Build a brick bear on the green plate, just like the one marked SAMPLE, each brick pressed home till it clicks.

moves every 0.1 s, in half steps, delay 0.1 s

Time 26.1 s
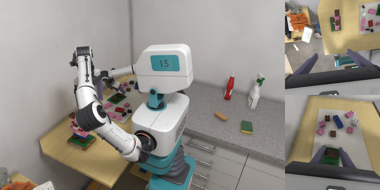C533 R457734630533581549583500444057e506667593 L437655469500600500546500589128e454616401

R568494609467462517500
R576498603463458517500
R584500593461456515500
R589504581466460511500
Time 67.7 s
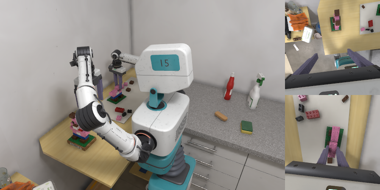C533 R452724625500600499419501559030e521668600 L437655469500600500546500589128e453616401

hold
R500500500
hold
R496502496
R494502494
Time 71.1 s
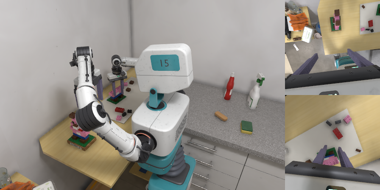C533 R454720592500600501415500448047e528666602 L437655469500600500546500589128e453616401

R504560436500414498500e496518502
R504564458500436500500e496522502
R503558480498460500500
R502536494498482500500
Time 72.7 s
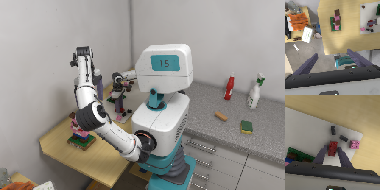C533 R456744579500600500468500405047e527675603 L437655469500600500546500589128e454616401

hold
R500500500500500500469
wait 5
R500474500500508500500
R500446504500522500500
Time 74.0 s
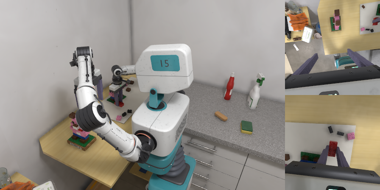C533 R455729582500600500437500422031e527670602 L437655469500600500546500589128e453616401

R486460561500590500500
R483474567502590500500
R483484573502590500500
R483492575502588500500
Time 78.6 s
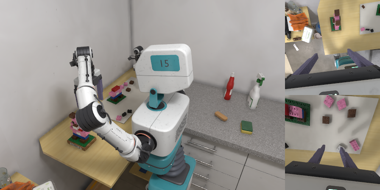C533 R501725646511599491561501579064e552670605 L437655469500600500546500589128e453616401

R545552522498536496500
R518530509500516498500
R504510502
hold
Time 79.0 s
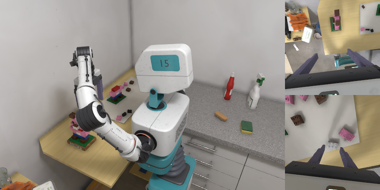C533 R513735651510598485583500555064e556674605 L437655469500600500546500589128e454616401

hold
R500508500
R500520500
R500528500500498500500
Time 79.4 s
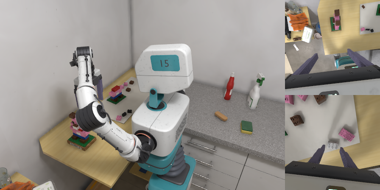C533 R513736651510598485583500555064e556674605 L437655469500600500546500589128e454616401

R500528500
R500522500
R500514500500500500460
R500510500500500500460
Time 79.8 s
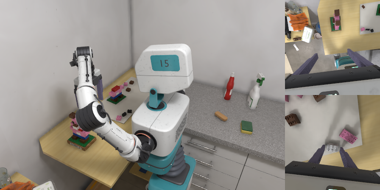C533 R513742651510598485583500556064e556676605 L437655469500600500546500589128e454616401

R500506500500500500460
hold
hold
R500500500500500502460
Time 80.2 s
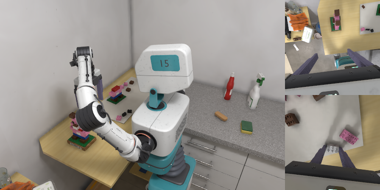C533 R513743651510598485583500556047e556676605 L437655469500600500546500589128e454616401

R500500500500500500490
R500500500500500500490
R500500500500500500490
R500500500
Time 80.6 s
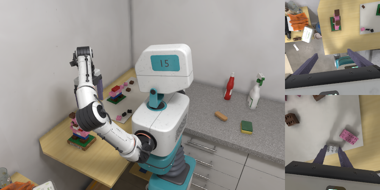C533 R513743651510598485583500556046e556676605 L437655469500600500546500589128e454616401

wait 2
R484480493500492500500
R465458483500480500500
R435444467500454500500
R410442455500430500500
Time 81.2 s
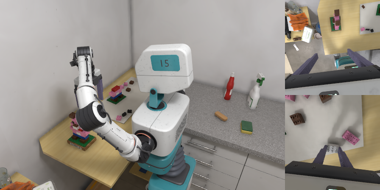C533 R510739649511598486579500562046e555675605 L437655469500600500546500589128e454616401

R398444448500414500500e438468498
R398448448500406500500e434462493
R402450450500404500500e432468491
R406452452498404500500
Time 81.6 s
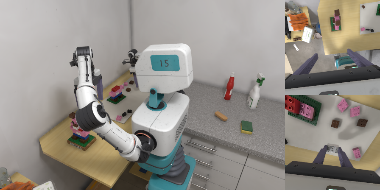C533 R488726639517598496528500596046e542668605 L437655469500600500546500589128e453616401

R404454452498402500500
R400454450500402500500
R394456446500408500500
R394466446500416500500
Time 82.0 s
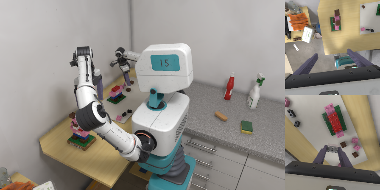C533 R467716628516598508455500589046e527663601 L437655469500600500546500589128e453616401

R418496459500440500500
R447522476500466500500
R476522491498486502500
R494508498500496502500
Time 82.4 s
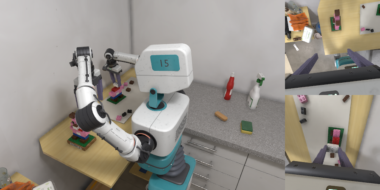C533 R449714618512598515420501560046e514661596 L437655469500600500546500589128e453616401

hold
hold
hold
hold
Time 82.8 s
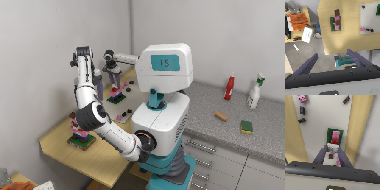C533 R448715618510598515419500558046e514661596 L437655469500600500546500589128e453616401

hold
R502500502
hold
hold
hold
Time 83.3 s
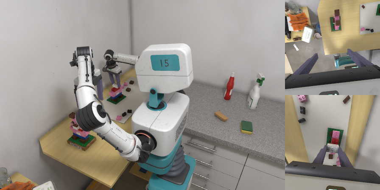C533 R448715618511598515419500558046e514661596 L437655469500600500546500589128e453616401

R500504500
R500506500
R500508500
R500508500
R500508500
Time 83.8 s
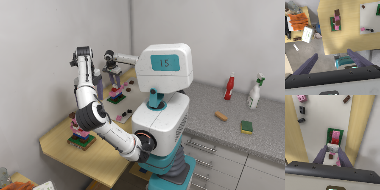C533 R448716618511598515419500558046e514662596 L437655469500600500546500589128e453616401

R500512500
R502526502498500498500
R504538502496500494500
R504542502496500494500
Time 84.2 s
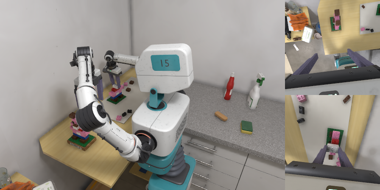C533 R449716618510598515419499558046e515662596 L438655468500600500546500589128e453616401

hold
hold
hold
R502516504500500496500
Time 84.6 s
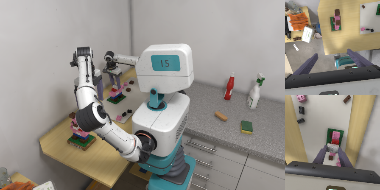C533 R448718618510599514419500558046e514663596 L438655468500600501546500589128e453616401

R502504502500500498510
R502500502
hold
R500500500
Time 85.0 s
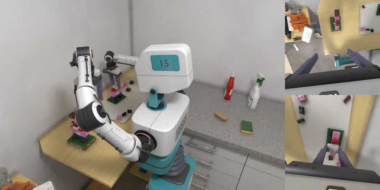C533 R449718618510598514419500558046e515663596 L437655469500600500546500589128e453616401

R498496498
R500472494
R503452480500496502491
R509470434498490504500e524478505
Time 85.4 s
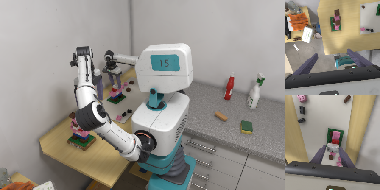C533 R449715618511598514419501558056e514662596 L437655469500600500546500589128e453616401

R514502388494482504500
R517526369490476504500
R515538364488474506500
R517546365486472503500
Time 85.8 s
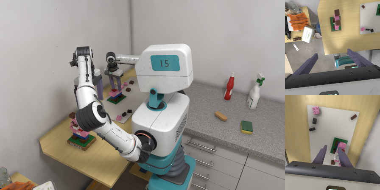C533 R451714598506599512412499547047e521660598 L437655469500600500546500589128e453616401

R517550367486470503500
R515558370486472503500
R515564380488476502500
R511564412490484502500e482520497
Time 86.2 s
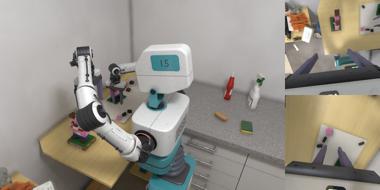C533 R455724569501600505404500528047e521664599 L437655469500600500546500589128e453616401

R506558450494490502500e486518497
R503536478496496500500e494512500
hold
R500502498
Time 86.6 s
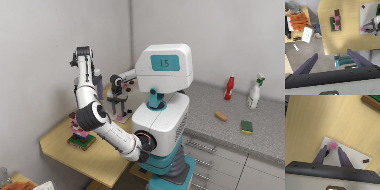C533 R457736556500600501402500519047e518668599 L437655469500600500546500589128e453616401

hold
hold
hold
R500510500
R500520500
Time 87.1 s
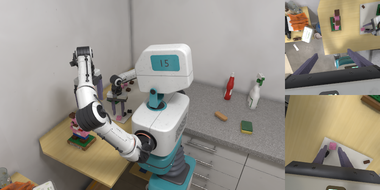C533 R457736556500600500402500520047e518668599 L437655469500600500546500589128e453616401

R500526502
R500528502
R502524500
R502516498500500500460
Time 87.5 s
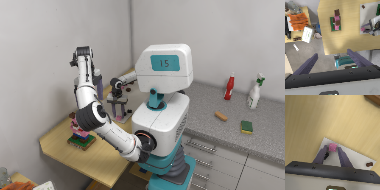C533 R457742556500600500402500520047e518671599 L437655469500600500546500589128e453616401

R500508500500500500460
R498506500500500500460
hold
R500500500500500500460
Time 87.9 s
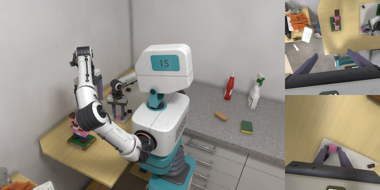C533 R457744556500600500402500520035e518672599 L437655469500600500546500589128e453616401

R502500500500500500490
R500500500500500500490
R500500500500500500490
hold
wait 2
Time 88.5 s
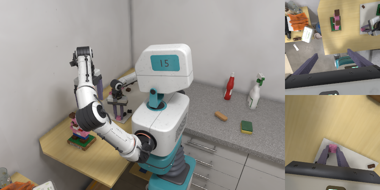C533 R457744556500600500402500520031e518672599 L437655469500600500546500589128e453616401

hold
R498472508500502500500
R493444522500506500500
R486428555500514500500
R477426587500520500500
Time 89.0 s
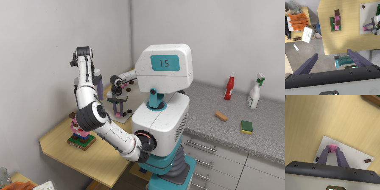C533 R456736560500600500403500523031e519670599 L437655469500600500546500589128e453616401

R472430609500526500500
R469438617502528500500
R469446621502530500500
R467452623502528500500e484480489
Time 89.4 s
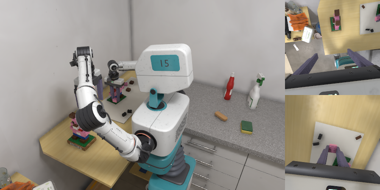C533 R450721583501600499409501542031e522665600 L437655469500600500546500589128e453616401

R467456623502526500500e469476483
R469464617504522500500
R477492583504514500500
R486522546504506500500
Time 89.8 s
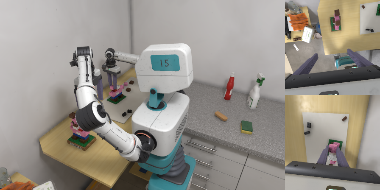C533 R443712609500600498418501558031e516661596 L437655469500600500546500589128e453616401

R493524520
hold
R500502500
hold
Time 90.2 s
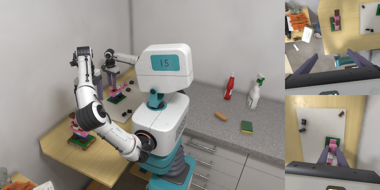C533 R442716612500600500419500559031e513663596 L437655469500600500546500589128e453616401

hold
hold
hold
R498500498
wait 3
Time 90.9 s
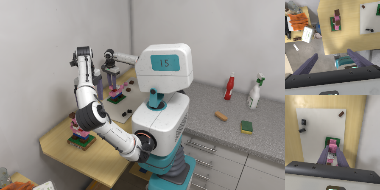C533 R442716612500600500419500559031e513663596 L437655469500600500546500589128e453616401

R504500504
R506502506
R504504506
R502504502
R500504500
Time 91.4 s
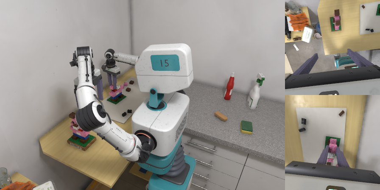C533 R442716613500600500419500559031e514663596 L437655469500600500546500589128e453616401

R500506500
R500510500
R502512500
R502518500498500500500
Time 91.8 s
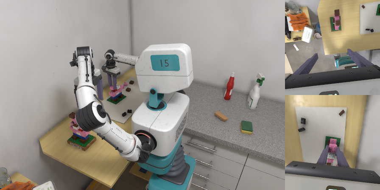C533 R442718613501600500419500559031e514664596 L437655469500600500546500589128e453616401

R504528502498500498500
R504526502498500496500
hold
hold
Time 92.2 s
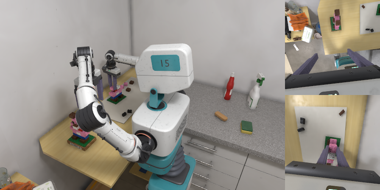C533 R442718613500600500419500559031e514664596 L438655468500600500546500589128e453616401

R502514500498500498500
R500502500500500498510
R500500500
R500500500500500500500
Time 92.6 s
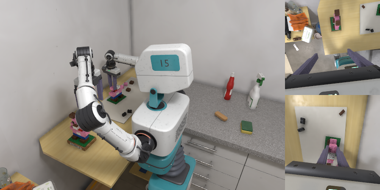C533 R442718613501600500419500558031e514664596 L437655469500600500546500589128e453616401

hold
R500494500
R500472500
R502452508498506500507
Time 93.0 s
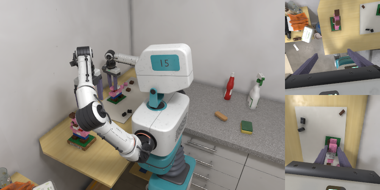C533 R443717613500600500419500559041e514664596 L437655469500600500546500589128e453616401

R514460543496536504500
R527478579494568508500
R533496591494586510500
R529508585496590510500
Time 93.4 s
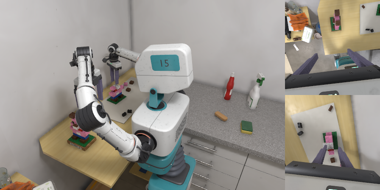C533 R446710625496600497444500583048e514661596 L437655469500600500546500589128e453616401

R525512577498590512500
R525512575500590512500
R523514573502590512500
R521516569506592512500
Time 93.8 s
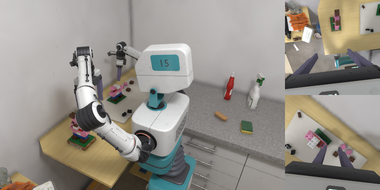C533 R452713642486599501510501599048e520663599 L437655469500600500546500589128e453616401

R523518569508592512500
R523520567508590512500
R521528569510590510500e512504504
R521536569512592506500
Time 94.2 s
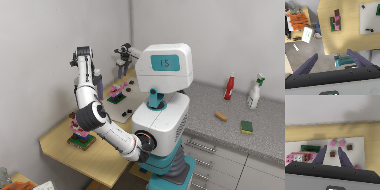C533 R457717657483597517571500570048e527666602 L437655469500600500546500589128e453616401

R522550565512590506500
R520564557512586504500
R513566539510564502500
R503556518506540500500
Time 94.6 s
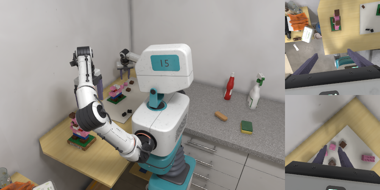C533 R461729670496595532599500512048e523669601 L437655469500600500546500589128e453616401

R502534506504520500500
hold
R502500500
hold
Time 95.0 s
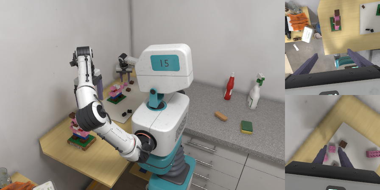C533 R462735672500594534600500499048e519673600 L437655469500600500546500589128e453616401

R500502500
R498510498
R500520498
R500526500
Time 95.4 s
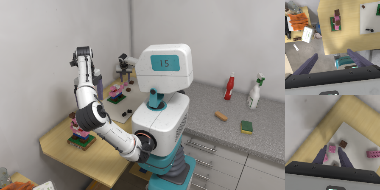C533 R462736672500594534600500499048e519673600 L437655469500600500546500589128e453616401

R500528500
R498522498
R500514500500500500460
R500508500500500500460
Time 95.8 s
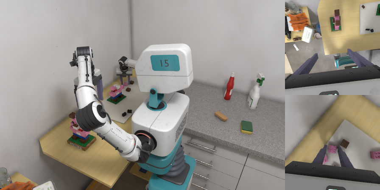C533 R462742671500594534600500499048e519675600 L437655469500600500546500589128e453616401

R500506500500500500460
hold
R500500500500500500460
R500500500500500500490
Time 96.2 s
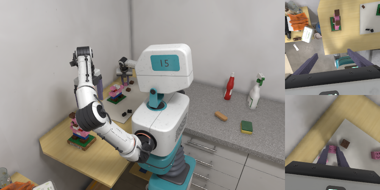C533 R462743672500594534600500499030e519676600 L437655469500600500546500589128e453616401

R500500500500500500490
R500500500500500500490
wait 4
R500476498500502500500
R498448494500508500500
R493422476500518500500
R490410452500530500500
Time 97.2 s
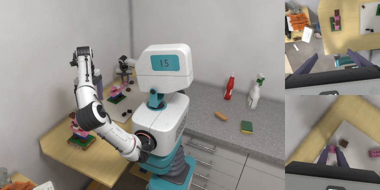C533 R462737671501594534600500497030e519674600 L437655469500600500546500589128e453616401

R487416425500540500500
R482430405498544498500
R478444393498544498500
R476456387500544500500
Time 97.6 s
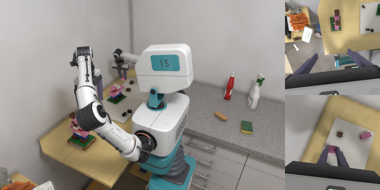C533 R459719656510594533595501470030e517664598 L437655469500600500546500589128e453616401

R474464387500538500500
R476474393498532498500e471474477
R485502425496520498500e480490487
R491526464
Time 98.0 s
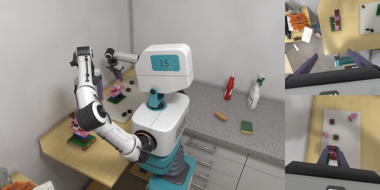C533 R453711632519594530583501444030e513658594 L437655469500600500546500589128e453616401

R498526488
hold
R498502498
hold
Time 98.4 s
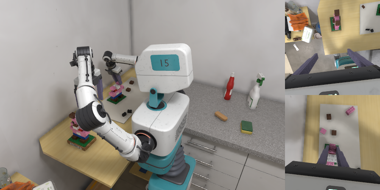C533 R453714627521594528581500441030e512660594 L437655469500600500546500589128e453616401

hold
hold
R498500498
R496502494
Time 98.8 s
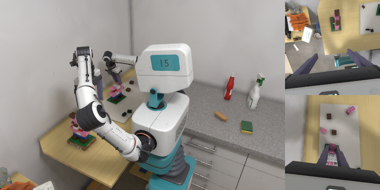C533 R452715627520594527581500441030e512660594 L437655469500600500546500589128e453616401

R496504496
R498504498
R500506500
R500506500
